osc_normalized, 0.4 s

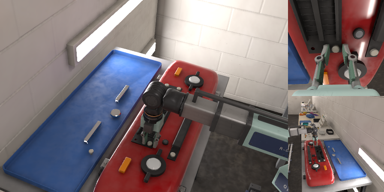R 470 -450 86, 0 0 -100, -66 75 0, 31. Base. Camera 917 268 1006, -38 -67 -64, -89 45 6

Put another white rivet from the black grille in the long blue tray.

[0.000, 0.000, 0.000, 0.002, 0.003, 0.000, 1.00, 0.000, 0.000, 0.000]
